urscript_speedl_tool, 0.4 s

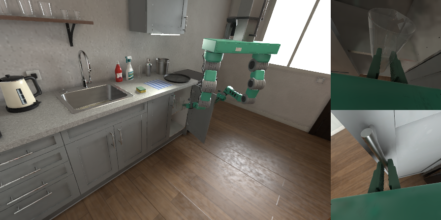R 627 767 1620, -73 57 -38, -47 0 88, 12. L 282 854 1695, -62 37 69, 75 0 67, 22. Base. Camera 1506, 3 49 87, 100 -7 0

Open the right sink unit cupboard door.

speedl(in_tool([0.000, 0.000, 0.000, 0.00, 0.00, 0.00]), a=5) # right
rq_move(255) # right
speedl(in_tool([0.051, 0.020, 0.218, 0.00, 0.00, 0.00]), a=5) # left
rq_move(255) # left
set_base([0.000, 0.000, 0.000])
